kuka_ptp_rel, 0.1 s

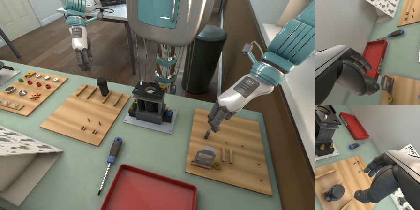R joints 67 51 -89 117 42 -50 43, 434 -144 203, 0 1 -100, 82 58 1, 50, tips 15 14 124, 21 80 126, 4 79 125. L joints 57 75 -70 93 89 -40 -15, 479 405 229, 0 1 -100, -88 47 0, 37, tips 16 -21 125, 21 -73 125, 4 -72 125. Torso joints 428. Base. Camera 785 376 567, -59 -33 -74, -49 87 1

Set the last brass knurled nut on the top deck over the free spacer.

R: GRIP(50.4)
L: PTP_REL {A1 -2.07, A2 -1.71, A3 -0.45, A4 -1.78, A5 -10.95, A6 1.04, A7 15.28}
L: GRIP(37.1)
